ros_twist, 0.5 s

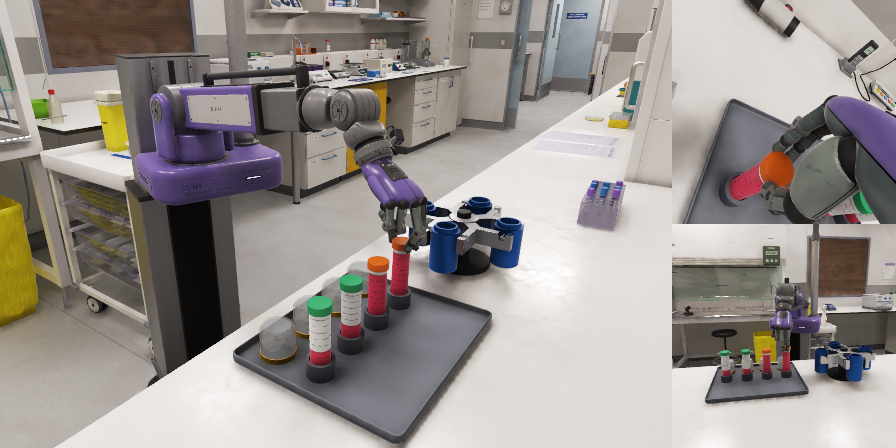R 722 124 127, 0 0 -100, 100 7 0, 28, tips 15 26 121, 24 69 123, 6 69 123, -8 31 76, -18 31 68. Base. Camera 1284 -375 454, -78 51 -37, 55 84 0

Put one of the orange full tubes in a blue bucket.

twist: {linear: {x: -0.018, y: 0.052, z: 0.184}, angular: {x: 0.00, y: 0.00, z: 0.00}}
gripper: {position: 0.013}
thumb: {thumb_x: 0.000, thumb_y: 0.003, thumb_z: 0.000}
index: {index_x: 0.000, index_y: -0.003, index_z: -0.001}
middle: {middle_x: 0.000, middle_y: -0.003, middle_z: -0.001}
ring: {ring_x: 0.001, ring_y: -0.003, ring_z: -0.011}
little: {little_x: 0.001, little_y: -0.003, little_z: -0.013}
cmd_vel: {linear: {x: 0.000, y: 0.000}, angular: {z: 0.000}}
